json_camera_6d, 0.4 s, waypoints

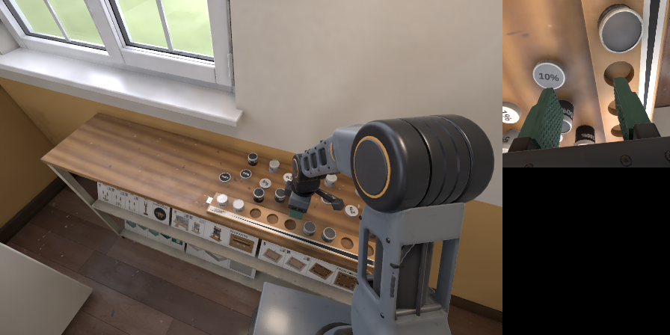R 143 118 740, 0 64 77, -34 72 -60, 54. Base. Camera 718, 0 -64 -77
{"arm": {"position": [0.143, 0.118, 0.740], "rotation": [0.939, 0.263, -0.223, -0.344, 0.724, -0.598], "gripper": 0.054}, "base": [0.000, 0.000, 0.000]}

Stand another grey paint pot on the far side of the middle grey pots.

{"arm": {"position": [0.098, 0.067, 0.791], "rotation": [0.939, 0.264, -0.221, -0.344, 0.725, -0.597], "gripper": 0.054}, "base": [0.000, 0.000, 0.000]}
